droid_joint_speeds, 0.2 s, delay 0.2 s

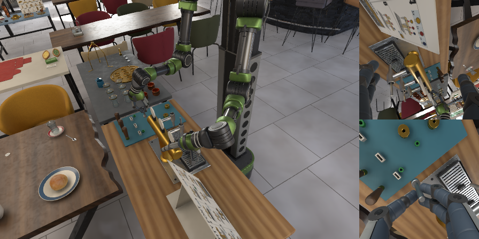R joints -16 10 94 -26 -86 -127, 532 -123 187, -13 8 -99, -76 63 15, 0, tips 0 -9 145, 12 9 147, -12 5 145. L joints 34 22 84 65 -91 133, 584 360 293, 7 -54 -84, 83 -44 35, 126, tips 0 75 146, 12 -74 147, -12 -74 147. Torso joints 755. Base. Camera 893 893 1003, -39 -65 -66, -82 57 -8

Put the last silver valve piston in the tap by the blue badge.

[-0.49, -0.07, 0.38, 0.08, -0.21, -0.33, 1.00, 0.000, 0.000, 0.000, 0.000, 0.000, 0.000, 0.000, 0.000, 0.000, 0.00, 0.00, 0.00, 0.00, 0.00, 0.00, 0.00, 0.000, 0.000, 0.000, 0.000, 0.000, 0.000, 0.000, 0.000, 0.000, 0.000, 0.000, 0.000, 0.00]
